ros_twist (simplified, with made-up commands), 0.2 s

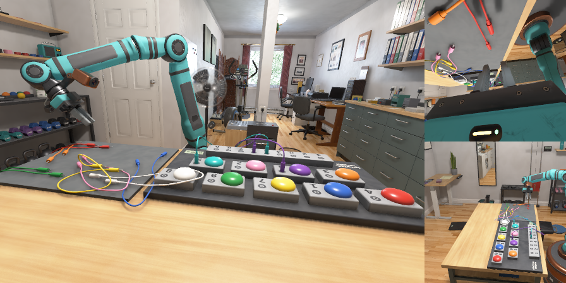R 567 -230 116, -30 61 -74, -89 -45 -1, 25. Base. Camera 1115 511 289, -89 -35 -29, -38 92 3

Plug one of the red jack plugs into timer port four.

twist: {linear: {x: 0.007, y: -0.035, z: -0.081}, angular: {x: 0.04, y: 0.00, z: -0.02}}
gripper: {position: 0.025}
cmd_vel: {linear: {x: 0.000, y: 0.000}, angular: {z: 0.00}}
